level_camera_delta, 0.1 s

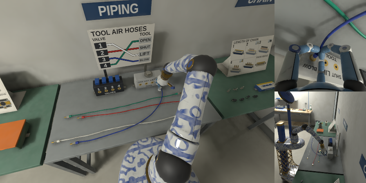R 180 721 665, -6 95 29, -97 1 -25, 1, tips 0 -10 132, 8 6 132, -3 6 131. Base. Camera 1605, 0 76 65, 100 0 0

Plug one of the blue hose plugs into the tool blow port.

R501500496499500500506t500517487i480487481m516486481 B500500500
